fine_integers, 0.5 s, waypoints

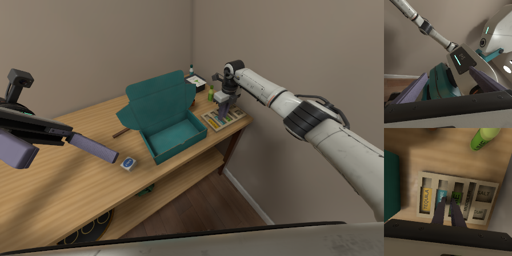R 624 -202 17, 1 -1 -100, 49 -87 1, 16. L 261 170 317, -44 -89 -7, -44 15 89, 128. Base. Head -4 50. Camera 147 -6 508, 64 -5 -77, -7 -100 0
62378,-20223,1688,30319,7889,132,1583,26059,17050,31670,14635,-7413,149,12800,0,0,0,-711,8721

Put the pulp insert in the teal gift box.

62384,-20222,4585,30288,8021,132,712,26061,17059,31668,14635,-7413,148,12800,-14,-13,0,-714,8720
